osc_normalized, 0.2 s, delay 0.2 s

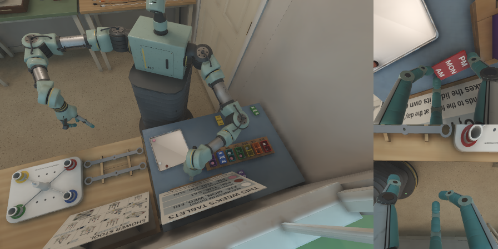R 443 -366 99, 0 0 -100, 1 -100 0, 62, tips 0 -85 146, 13 8 147, -14 8 147. L 536 296 27, 0 0 -100, -60 80 0, 54, tips 0 76 147, 13 -5 146, -14 -5 146. Base. Camera 759 252 959, -47 -4 -88, -22 97 7

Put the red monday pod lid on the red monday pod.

[0.000, 0.000, 0.000, 0.000, 0.000, 0.000, 0.14, 0.000, 0.000, 0.000, 0.000, 0.000, 0.000, 0.000, 0.000, 0.000, -0.188, 0.261, 0.052, 0.007, 0.019, -0.280, 0.45, 0.000, 0.000, 0.000, 0.000, 0.000, 0.000, 0.000, 0.000, 0.000, 0.000, 0.000, 0.000]
